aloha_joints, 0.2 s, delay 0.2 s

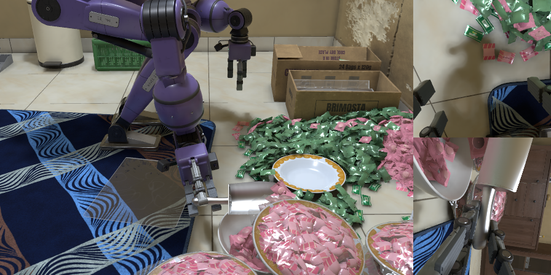R joints 36 53 -64 61 -16 -92 90, 267 -652 159, 18 -97 -15, -15 -17 97, 19. L joints 33 19 -21 110 6 -91 33, 400 100 165, 0 0 -100, 0 -100 0, 128. Torso joints 19. Camera 276 -1444 745, 0 88 -47, 100 0 0
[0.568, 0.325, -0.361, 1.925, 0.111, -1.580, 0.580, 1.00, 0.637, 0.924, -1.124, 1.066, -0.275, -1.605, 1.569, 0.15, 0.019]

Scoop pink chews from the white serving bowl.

[0.567, 0.325, -0.360, 1.926, 0.111, -1.579, 0.580, 1.00, 0.636, 0.905, -1.116, 1.038, -0.299, -1.630, 1.620, 0.00, 0.019]
